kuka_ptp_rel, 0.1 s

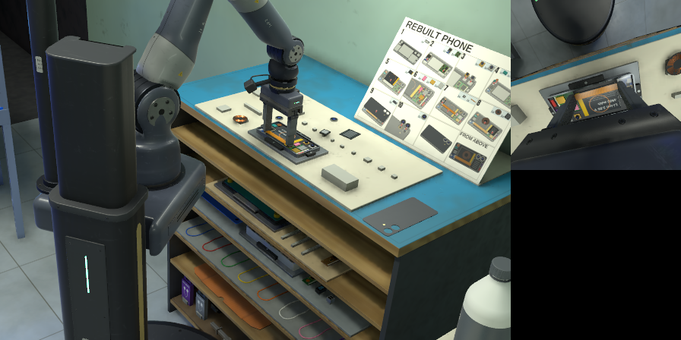R joints 35 34 106 0 41 0, 366 -215 39, 0 0 -100, 58 82 0, 79. Torso joints 512. Base. Camera -1205 -588 879, 83 23 -51, 29 -95 6

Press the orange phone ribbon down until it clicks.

PTP_REL {A1 -0.02, A2 0.33, A3 -0.11, A4 0.00, A5 -0.22, A6 0.02}
